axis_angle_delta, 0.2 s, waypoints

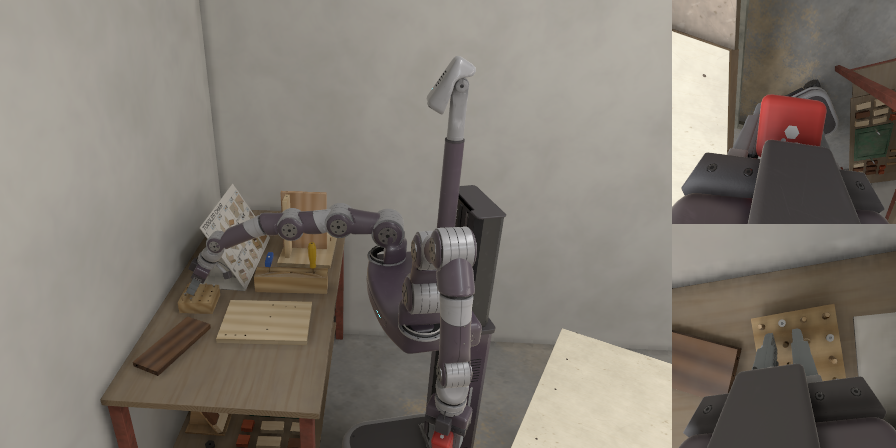R 729 -366 837, 49 -11 -87, -21 -98 0, 22. L 88 469 871, 0 1 -100, 77 -64 0, 46. Base. Camera 494 1296 1908, -15 -88 -45, -98 17 0

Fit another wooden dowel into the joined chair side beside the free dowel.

right position: 0.0 0.0 -0.9; rotation: -0.32 -0.94 0.08 0.1
left position: 0.0 0.0 0.1; rotation: 0.23 -0.97 0.00 0.1; gripper: 3.6
base: 0.0 0.0 0.0
